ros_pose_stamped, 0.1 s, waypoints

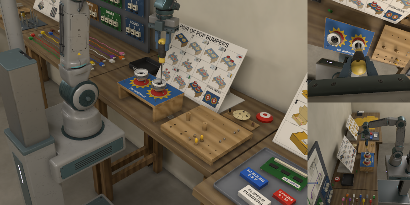R 422 -51 265, -4 0 -100, 35 -94 -2, 31. Base. Camera -474 -1010 821, 56 63 -53, 75 -66 1
pose: {position: {x: 0.4219, y: -0.0512, z: 0.2650}, orientation: {x: -0.984, y: -0.176, z: 0.019, w: 0.004}}
gripper: {position: 0.0309}
base: {forward: 0.0000, left: 0.0000, turn_left: 0.000}

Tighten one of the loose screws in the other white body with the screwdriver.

pose: {position: {x: 0.4223, y: -0.0503, z: 0.2630}, orientation: {x: -0.999, y: -0.028, z: 0.021, w: 0.008}}
gripper: {position: 0.0215}
base: {forward: 0.0001, left: 0.0000, turn_left: 0.001}
